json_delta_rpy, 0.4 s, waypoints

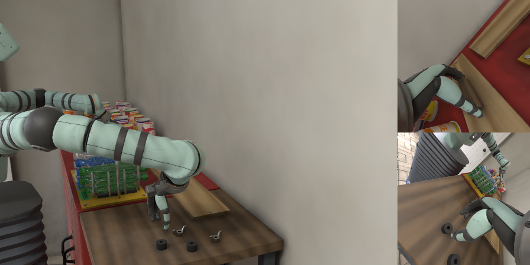R 345 -601 69, 0 0 -100, 2 100 0, 42, tips 13 12 105, 18 66 105, 4 67 105. L 548 136 45, 0 0 -100, -98 21 0, 77, tips 13 7 104, 18 -82 105, 4 -83 105. Base. Camera -54 -1397 506, 52 82 -25, 84 -54 -2

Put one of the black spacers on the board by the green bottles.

{"right": {"position": {"x": -0.5, "y": -0.1, "z": 0.1}, "thumb": {"thumb_x": 0.0, "thumb_y": -0.2, "thumb_z": 0.0}, "index": {"index_x": -0.1, "index_y": -0.2, "index_z": 0.1}, "middle": {"middle_x": 0.0, "middle_y": -0.5, "middle_z": -0.5}}, "left": {"position": {"x": -3.4, "y": -4.7, "z": 119.9}, "rotation": {"roll": 0.0, "pitch": -0.1, "yaw": -1.8}, "grip": 0.77, "thumb": {"thumb_x": 0.8, "thumb_y": -26.8, "thumb_z": 2.9}, "index": {"index_x": -0.5, "index_y": 18.9, "index_z": 1.0}, "middle": {"middle_x": -0.1, "middle_y": 8.8, "middle_z": 0.1}}, "base": {"forward": 0.0, "left": -0.2, "turn_left": 0.0}}
